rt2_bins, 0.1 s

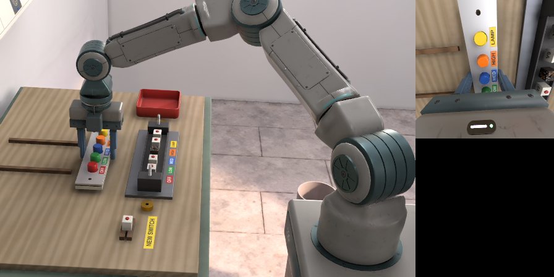R 576 -316 907, 0 0 -100, -100 1 0, 56. Base. Camera 378 915 1661, -3 -87 -50, -100 1 5

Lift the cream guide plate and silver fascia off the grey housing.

0 128 128 127 129 128 128 89 128 128 128
